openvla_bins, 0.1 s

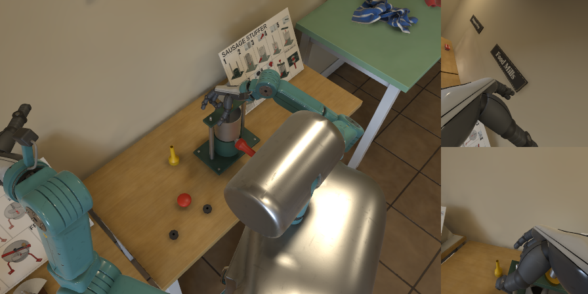R -28 -109 1267, -50 76 42, -63 -65 43, 47, tips 15 4 125, 15 89 126, 6 44 74. L -374 -41 620, -28 -72 63, 94 -32 6, 96, tips 15 12 123, 21 -106 124, 4 -106 125. Base. Camera 2048, 0 -57 -82

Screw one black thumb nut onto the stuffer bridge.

119 144 128 133 129 116 124 128 128 128 128 128 128 128 128 128 128 128 128 128 128 128 255 128 128 128 128 128 128 128 128 128 128 128 128
